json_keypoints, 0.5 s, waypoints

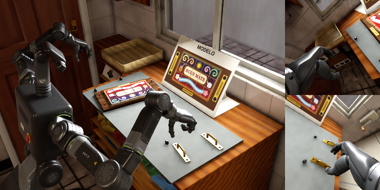R 450 -463 1004, 0 0 -100, 98 -19 0, 58, tips 15 10 125, 24 83 125, 7 83 126, -10 40 66, -22 39 60. L 411 380 1034, 0 0 -100, -100 -9 0, 58, tips 15 -10 125, 24 -84 125, 7 -83 125, -10 -40 66, -21 -39 60. Base. Camera -168 -1196 1811, 44 71 -54, 83 -56 -7
{"right": {"points": [450.0, -463.2, 1123.7, 411.5, -455.2, 1003.7, 488.1, -470.1, 1003.6], "thumb": [14.6, 10.1, 124.6], "index": [23.6, 83.0, 125.5], "middle": [6.8, 83.2, 125.6], "ring": [-9.9, 40.2, 65.9], "little": [-21.6, 38.6, 59.8]}, "left": {"points": [411.5, 379.5, 1154.0, 372.4, 376.3, 1034.1, 450.3, 383.2, 1034.0], "thumb": [15.2, -10.3, 124.7], "index": [23.9, -83.8, 125.1], "middle": [6.7, -83.3, 125.3], "ring": [-9.8, -39.8, 66.4], "little": [-21.1, -39.4, 59.6]}, "base": [0.0, 0.0, 0.000]}

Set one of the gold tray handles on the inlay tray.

{"right": {"points": [448.9, -464.7, 1107.1, 414.7, -457.6, 987.2, 482.7, -470.8, 987.0], "thumb": [14.6, 16.1, 124.6], "index": [23.6, 76.0, 125.5], "middle": [6.8, 76.2, 125.6], "ring": [-9.9, 40.2, 65.8], "little": [-21.4, 38.6, 59.8]}, "left": {"points": [411.5, 380.0, 1153.8, 372.4, 376.6, 1033.8, 450.4, 383.6, 1033.7], "thumb": [15.1, -10.4, 124.7], "index": [23.6, -83.9, 125.2], "middle": [6.9, -83.5, 125.3], "ring": [-9.9, -39.7, 66.4], "little": [-20.9, -39.5, 59.7]}, "base": [0.0, 0.3, 0.000]}
